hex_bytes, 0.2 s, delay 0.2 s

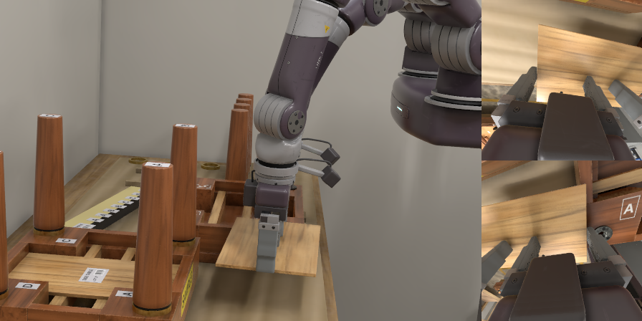R 94 433 1394, -1 100 -8, 12 8 99, 94. L 72 429 1226, -1 100 8, 11 -8 99, 94. Base. Camera 1391, 1 22 97, 100 -6 0

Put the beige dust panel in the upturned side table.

80CA1977781081A9210008BCA287D980B7DE8FF03C800800800
